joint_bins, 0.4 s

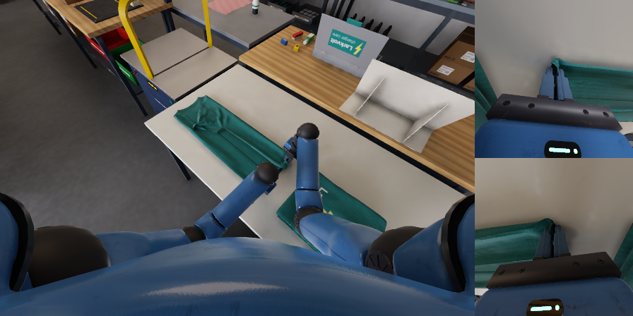R joints 6 14 91 5 -102 -141, 534 -246 16, 7 7 -99, -69 -71 -10, 9. L joints -49 10 97 -7 -99 3, 389 -103 17, 17 -2 -98, 69 71 10, 8. Torso joints 667. Base. Head 0 60. Camera 95 0 776, 50 0 -86, 0 -100 0

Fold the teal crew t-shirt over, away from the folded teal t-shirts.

126 126 149 128 118 131 7 127 123 152 123 120 126 7 128 128 128 128 128 128
